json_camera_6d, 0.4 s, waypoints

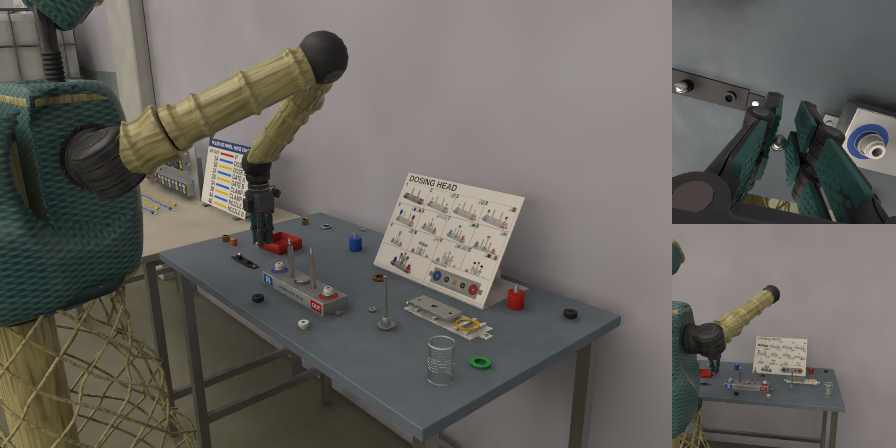R -220 43 1783, 4 95 30, 59 22 -77, 15. Base. Camera 668, -4 -95 -30
{"arm": {"position": [-0.220, 0.043, 1.783], "rotation": [0.803, -0.210, 0.557, 0.594, 0.218, -0.774], "gripper": 0.015}, "base": [0.000, 0.000, 0.000]}

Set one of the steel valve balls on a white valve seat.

{"arm": {"position": [-0.143, -0.002, 1.658], "rotation": [0.804, -0.208, 0.558, 0.594, 0.214, -0.776], "gripper": 0.012}, "base": [0.000, 0.000, 0.000]}
